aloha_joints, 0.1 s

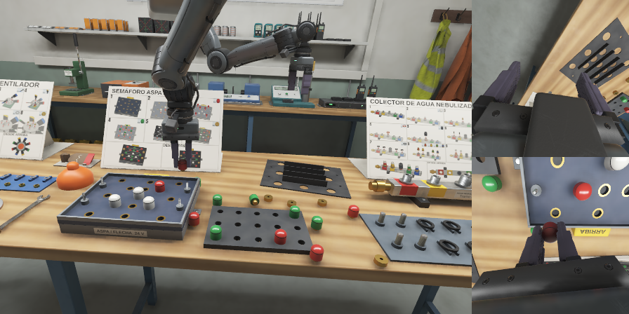R joints -7 75 -102 129 32 -51 -13, -34 -299 102, 0 0 -100, -99 16 0, 24. L joints 24 -11 -39 89 16 -115 25, 461 -51 271, 0 0 -100, 0 -100 0, 94. Torso joints 690. Base. Camera -104 -979 399, 30 88 -38, 95 -30 4
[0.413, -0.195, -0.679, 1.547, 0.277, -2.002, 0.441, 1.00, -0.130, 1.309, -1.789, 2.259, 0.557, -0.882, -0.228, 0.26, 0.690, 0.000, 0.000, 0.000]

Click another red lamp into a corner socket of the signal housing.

[0.413, -0.195, -0.680, 1.547, 0.277, -2.002, 0.442, 1.00, -0.149, 1.281, -1.793, 2.194, 0.564, -0.844, -0.193, 0.01, 0.690, 0.000, 0.000, 0.000]
